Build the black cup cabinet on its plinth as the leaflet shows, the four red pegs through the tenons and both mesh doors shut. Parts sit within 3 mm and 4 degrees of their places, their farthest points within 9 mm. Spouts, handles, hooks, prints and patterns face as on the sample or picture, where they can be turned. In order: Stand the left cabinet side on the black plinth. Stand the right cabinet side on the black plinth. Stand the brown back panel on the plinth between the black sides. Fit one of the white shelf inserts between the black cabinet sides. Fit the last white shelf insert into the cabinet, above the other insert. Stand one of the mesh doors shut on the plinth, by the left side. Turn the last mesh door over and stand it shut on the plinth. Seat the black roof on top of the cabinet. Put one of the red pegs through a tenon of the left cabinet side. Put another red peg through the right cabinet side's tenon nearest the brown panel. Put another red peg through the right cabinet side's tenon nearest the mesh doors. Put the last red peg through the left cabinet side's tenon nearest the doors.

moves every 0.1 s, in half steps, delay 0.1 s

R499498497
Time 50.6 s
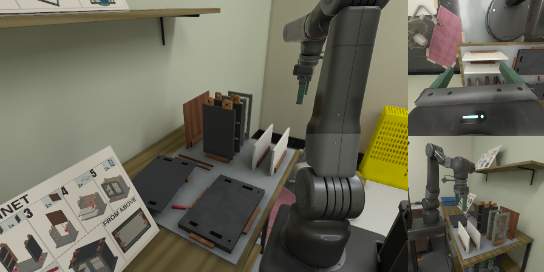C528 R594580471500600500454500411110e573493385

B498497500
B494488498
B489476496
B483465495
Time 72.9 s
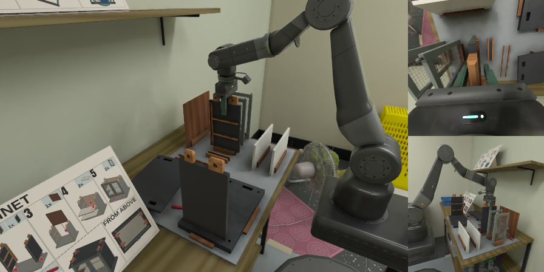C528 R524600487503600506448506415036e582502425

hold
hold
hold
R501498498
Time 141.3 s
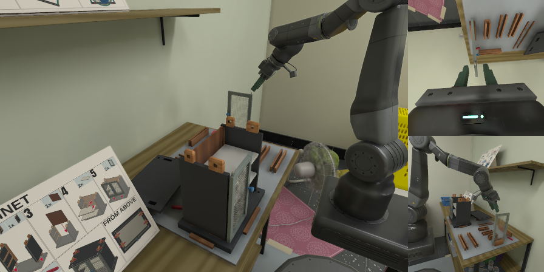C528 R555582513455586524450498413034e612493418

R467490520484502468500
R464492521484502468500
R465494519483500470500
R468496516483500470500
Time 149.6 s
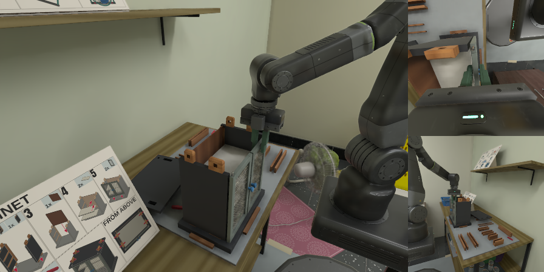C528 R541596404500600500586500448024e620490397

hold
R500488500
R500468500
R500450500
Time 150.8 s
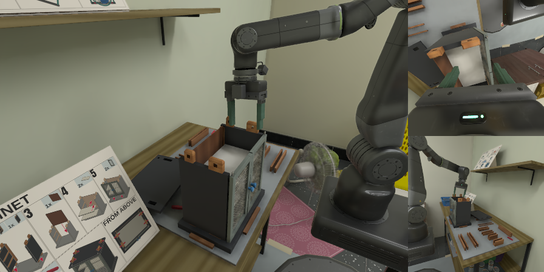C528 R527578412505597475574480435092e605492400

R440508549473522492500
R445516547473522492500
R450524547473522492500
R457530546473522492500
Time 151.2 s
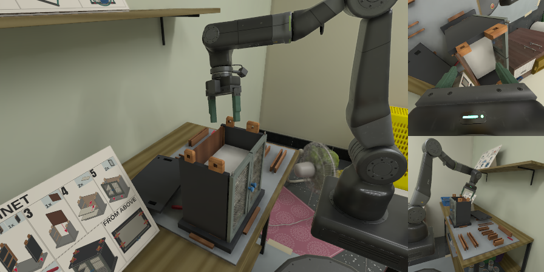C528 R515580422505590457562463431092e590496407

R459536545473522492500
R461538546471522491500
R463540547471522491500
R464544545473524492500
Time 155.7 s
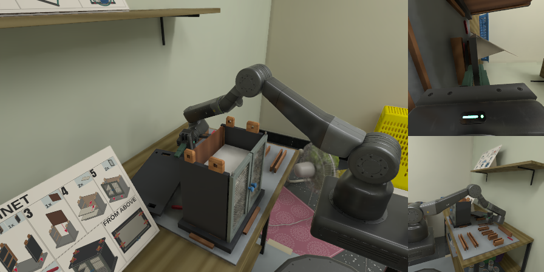C528 R472634452463517409493402484012e545558459

hold
hold
hold
R503494499
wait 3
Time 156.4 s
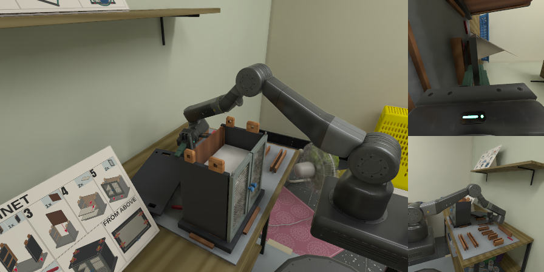C528 R472633452463518409493402484011e545557459

R503478499
R504456500
R512438508504498502500
R522430519510494502500
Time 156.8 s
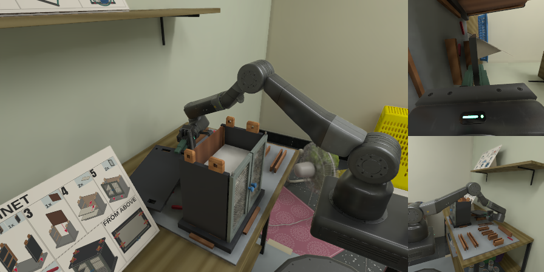C528 R473626453464520409492402482011e547551458

R533420533513494500500
R541418545516494499500
R547420555522494499500
R546432557522496499500
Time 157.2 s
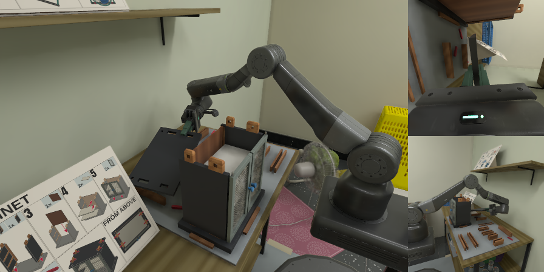C528 R482609462469535412492406466011e556538456

R530458536513498501500
hold
R499498497
hold
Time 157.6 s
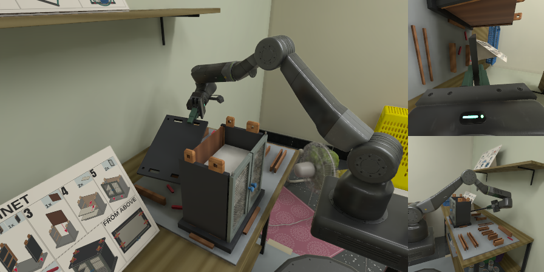C528 R485604467470541414492409459011e559535456

hold
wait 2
R502498496
hold
hold
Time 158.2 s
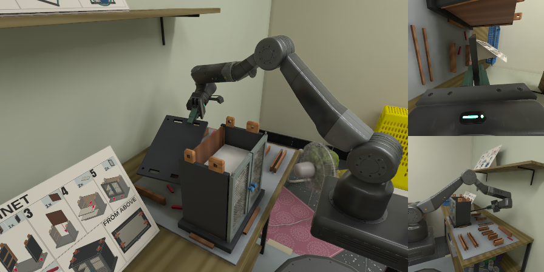C528 R485604467470541414492409459011e559535456

hold
R524470529511496501500
R547446559526494501500
R558438569531494504500
R560444565531492505500
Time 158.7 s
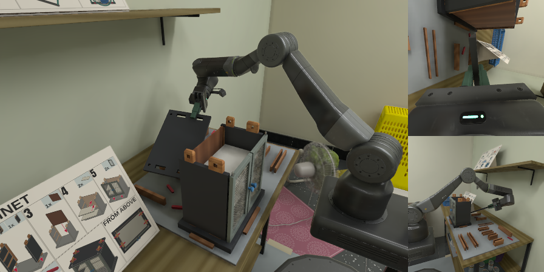C528 R490599474473551418492414449011e562531455

R568454558531488505500
R577462547530484503500
R592470525526478501500
R605474507522476499500
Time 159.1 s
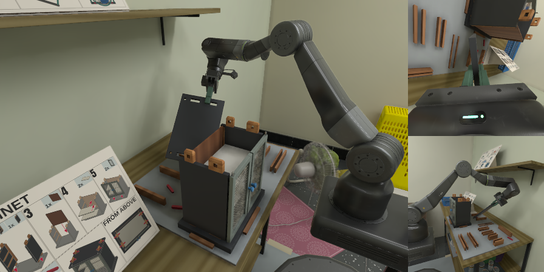C528 R508589488481572433501432427011e573520452

R609472489521472498500
R607470479517470497500
R597468477515468496500
R586466480514466493500
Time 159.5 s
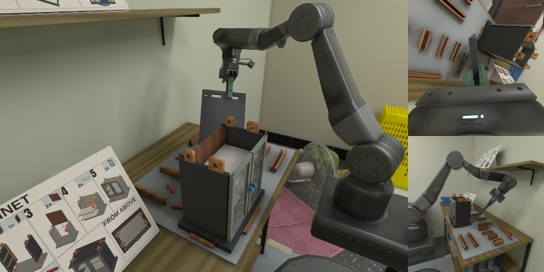C528 R531583486496583444516445418011e583508442

R576468482511466494500
R567472480509466495500
R555480477505466494500
R545488474503464493500
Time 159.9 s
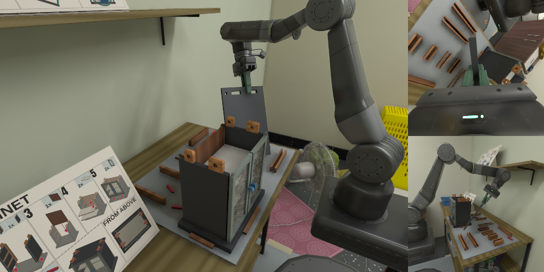C528 R547577482515588454535452420011e589502433

R536494475503464493500
R531496475501464494500
R529498476499464493500
R525502479499464493500
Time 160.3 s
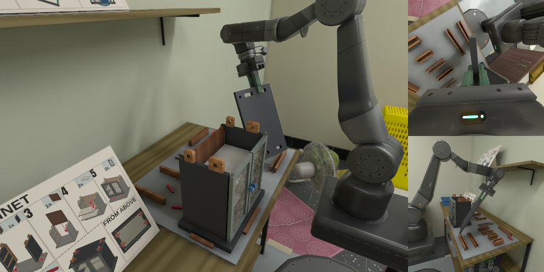C528 R554577477531588463554452431011e590500427

R520502481498464490500
R517502482496466489500
R515502483496466489500
R514500484496466489500
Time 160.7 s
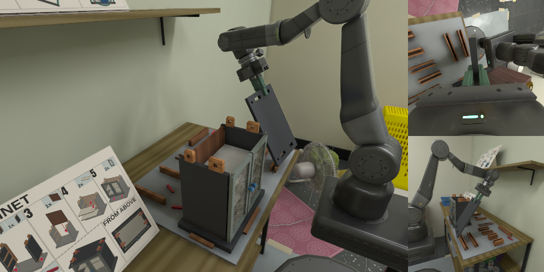C528 R559578473547584474567447448011e590499423

R511498485497466488500
R509498486497466488500
R509496486498466486500
R508492488497468483500
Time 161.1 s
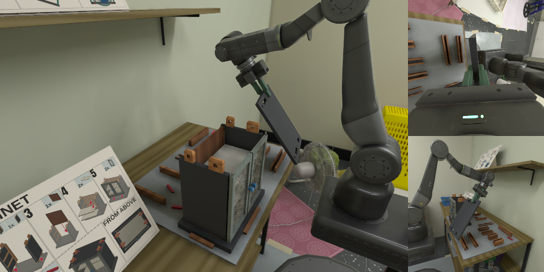C528 R560578471558580486573441466011e589498420

R505490489497468483500
R503490488497468483500
R504486486499468482500
R503484488499470482500
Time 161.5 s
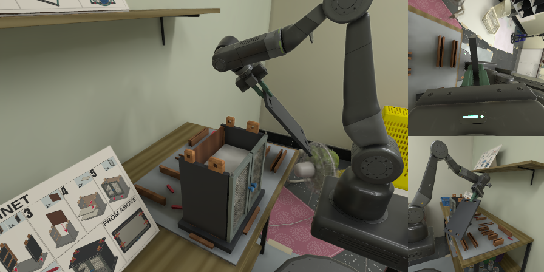C528 R562577469570571504571431488011e587498415

R501484489499470482500
R501484489500470480500
R499480488501468478500
R499478488503468479500
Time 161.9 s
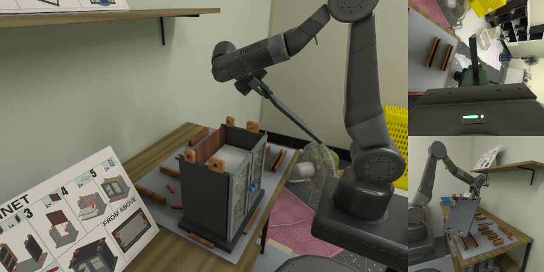C528 R561574467575563520564423502011e587497412

R496478489505470480500
R496478489505470480500
R494478489505470480500
R495476487505470480500
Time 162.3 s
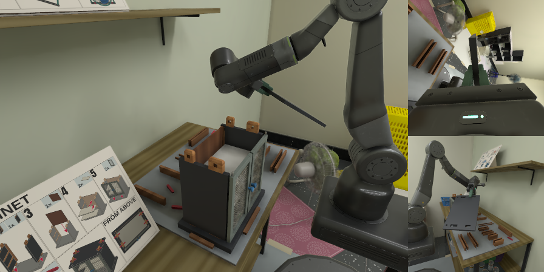C528 R560569464575549544548413515011e589496406

R494476489507470479500
R494476489509470480500
R492476488508470482500
R491476487508470482500
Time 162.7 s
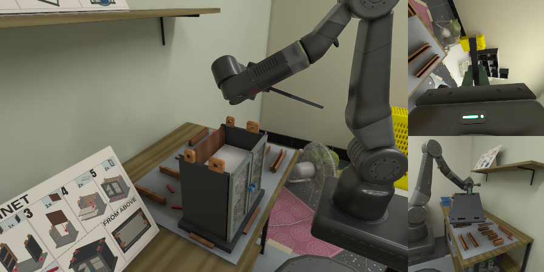C528 R558564462568536564531407519011e592495402

R491476487509470480500
R492476488509472480500
R493480490509478485500
R494484493507484490500
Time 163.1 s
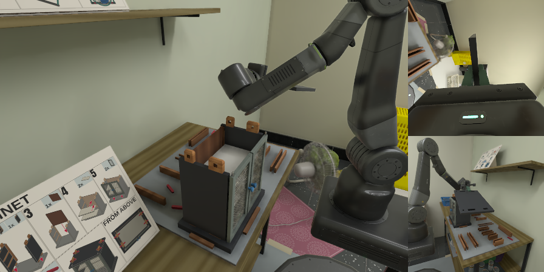C528 R555560459555524580514403519011e596493399

R497490497505490494500
R503496499
hold
hold
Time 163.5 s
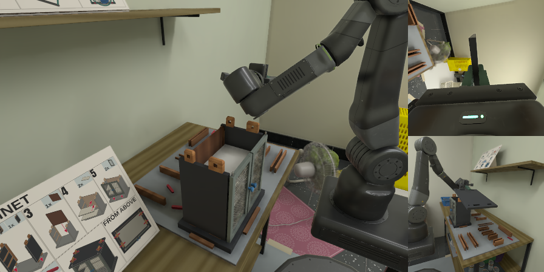C528 R555559459550521584510402518011e598493398

hold
hold
R502496501
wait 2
R502498501
B500505500
B501514500
B502524499
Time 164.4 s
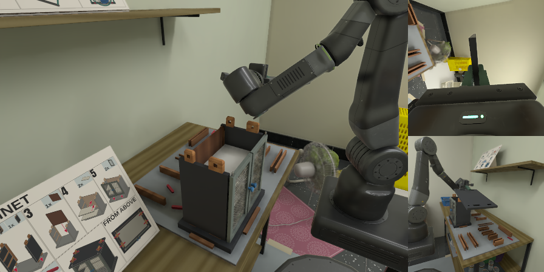C528 R554559458550521584510402518011e596493396

R498496495 B503534499
B504542500
B505550500
B505556499
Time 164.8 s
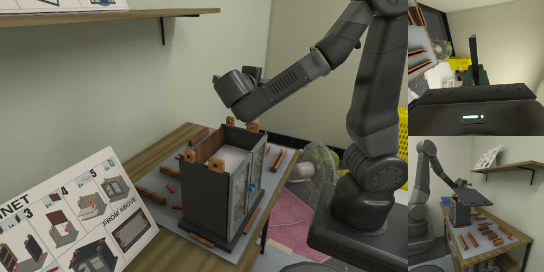C528 R545559445550521584510402518011e586493382

B505560498
B505563499
B505566499
B506567499
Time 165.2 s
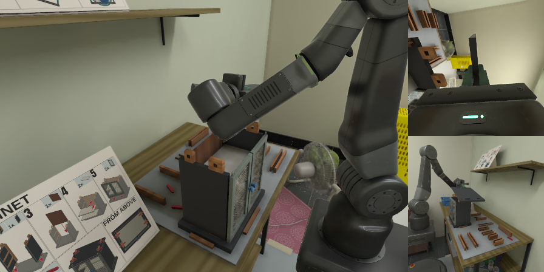C528 R529559423551521584510402518011e569493359

B506565499
B505562499
B505559499
B505554499
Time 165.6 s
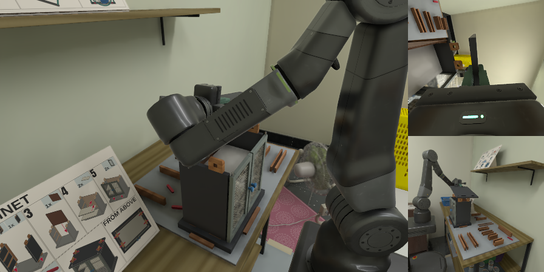C528 R512559400551521584510402518011e553493336

B504547499
R504498502503500497500 B503539499
R505496503 B503531500
B502521500
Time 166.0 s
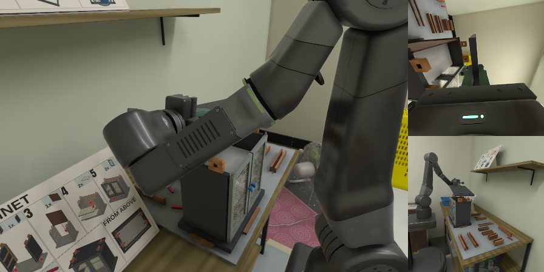C528 R500559383551520583510402518011e542493322

B501511500
hold
hold
hold
